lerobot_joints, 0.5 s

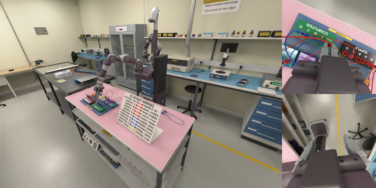R joints 19 -19 43 110 0 46 -19, 310 -272 312, 0 0 -100, 0 -100 0, 94. L joints 59 62 9 80 96 -24 -59, 272 708 110, -13 55 -82, 98 22 -1, 11. Torso joints 856. Base. Camera -902 1269 773, 58 -67 -47, -77 -64 -3
{"right_j1.pos": 19.0, "right_j2.pos": -18.9, "right_j3.pos": 43.4, "right_j4.pos": 110.1, "right_j5.pos": 0.1, "right_j6.pos": 45.5, "right_j7.pos": -19.1, "right_grip.pos": 100, "left_j1.pos": 58.6, "left_j2.pos": 61.5, "left_j3.pos": 9.3, "left_j4.pos": 80.3, "left_j5.pos": 96.4, "left_j6.pos": -23.9, "left_j7.pos": -58.6, "left_grip.pos": 12, "t1.pos": 856.4, "forward.pos": 0.0, "left.pos": 0.0, "turn_left.pos": 0.0}

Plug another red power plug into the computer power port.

{"right_j1.pos": 18.9, "right_j2.pos": -18.9, "right_j3.pos": 43.4, "right_j4.pos": 110.0, "right_j5.pos": 0.0, "right_j6.pos": 45.5, "right_j7.pos": -18.9, "right_grip.pos": 100, "left_j1.pos": 58.8, "left_j2.pos": 64.7, "left_j3.pos": 10.4, "left_j4.pos": 77.2, "left_j5.pos": 93.3, "left_j6.pos": -23.5, "left_j7.pos": -55.8, "left_grip.pos": 0, "t1.pos": 856.4, "forward.pos": 0.0, "left.pos": 0.0, "turn_left.pos": 0.0}
